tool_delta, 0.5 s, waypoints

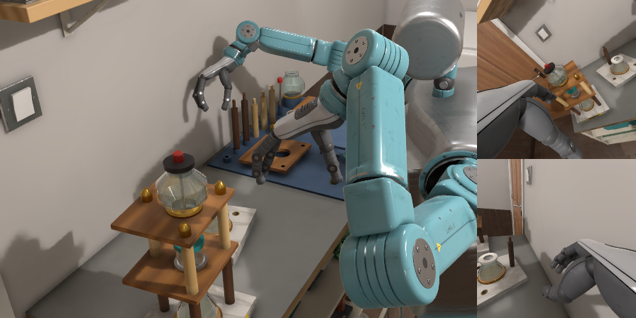R -101 647 1427, 1 85 -53, -98 -10 -17, 36, tips 15 21 124, 24 72 125, 6 72 125. L 69 477 776, 0 100 0, 99 0 -16, 96, tips 15 12 123, 21 -106 124, 4 -106 125. Base. Camera 878, -3 50 87, 100 6 0

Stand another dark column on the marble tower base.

R398433438516441485499t500500500i500500500m500500500 L500500500 B500500500
